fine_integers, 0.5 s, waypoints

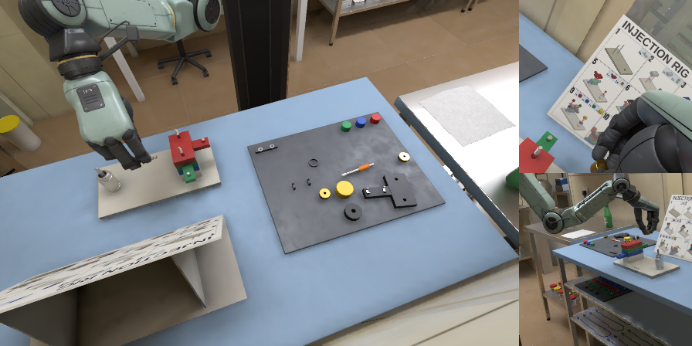R 667 -81 161, 0 1 -100, 85 53 0, 7, tips 19 43 148, 30 71 149, 8 69 149, -13 52 68. Base. Camera 936 246 600, -51 -14 -85, -20 98 -4
66704,-8131,16096,-15168,-27459,-95,734,1937,4341,14829,3049,7115,14924,780,6856,14945,-1332,5156,6751,0,0,0

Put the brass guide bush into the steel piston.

68542,-19642,14425,-15222,-27475,-27,0,2069,5176,14577,2959,6649,14770,770,6480,14790,-1334,5199,6805,-3,0,1
